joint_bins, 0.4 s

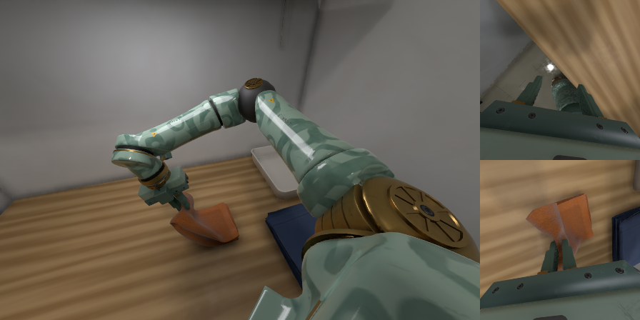R joints 115 38 -116 99 -114 108 -119, 476 -247 912, -19 -24 -95, -59 -75 31, 10. L joints 118 58 -110 124 118 -93 92, 439 243 939, 9 -1 -100, -2 -100 1, 67. Torso joints 266. Base. Head -54 36. Camera 147 -71 1317, 47 -66 -58, -81 -58 0

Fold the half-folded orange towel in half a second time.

145 165 134 162 127 123 128 14 128 128 128 128 128 128 128 155 128 128 128 128 128 128
